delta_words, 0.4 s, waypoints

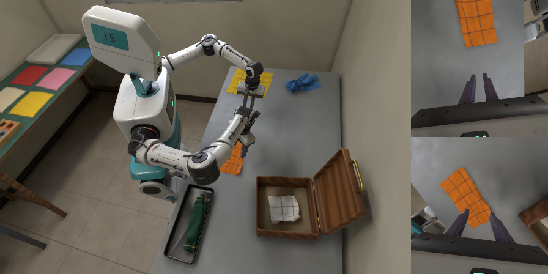R 17 944 664, -11 99 9, 53 13 -84, 62. L 88 949 926, -13 99 4, -94 -13 31, 21. Base. Camera 1052, -11 77 62, 99 15 0

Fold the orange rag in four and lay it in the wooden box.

R left 3 up 5 away 14 tipnear 2 cw 14 tipright 1 open 5 L right 6 up 3 away 53 tipnear 1 cw 1 tipright 2 close 5 B500500500
